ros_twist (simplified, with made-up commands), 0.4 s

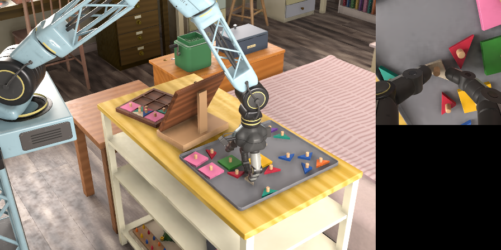R 663 -252 37, 0 0 -100, 19 98 0, 20, tips 0 -23 176, 30 126 156, 0 21 178, -30 126 156. Base. Camera -34 -1352 983, 35 79 -51, 90 -43 -4

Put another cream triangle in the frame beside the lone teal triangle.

twist: {linear: {x: 0.000, y: 0.000, z: 0.000}, angular: {x: 0.00, y: 0.00, z: 0.00}}
gripper: {position: 0.005}
thumb: {thumb_x: 0.000, thumb_y: 0.016, thumb_z: 0.000}
index: {index_x: 0.000, index_y: 0.000, index_z: 0.000}
middle: {middle_x: 0.000, middle_y: -0.024, middle_z: 0.000}
ring: {ring_x: 0.000, ring_y: 0.000, ring_z: 0.000}
cmd_vel: {linear: {x: 0.000, y: 0.000}, angular: {z: 0.000}}
